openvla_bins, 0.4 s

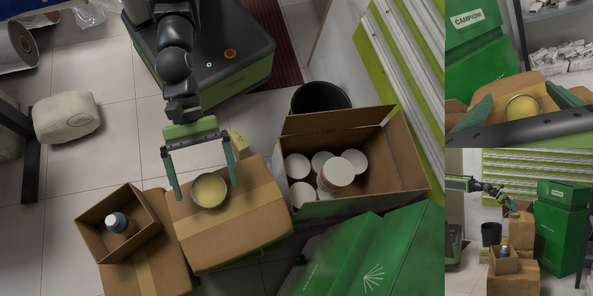R -34 83 615, 24 96 17, -97 25 -5, 110. Camera 1206, -5 -37 -93

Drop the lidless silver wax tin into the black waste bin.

128 129 130 129 127 129 255
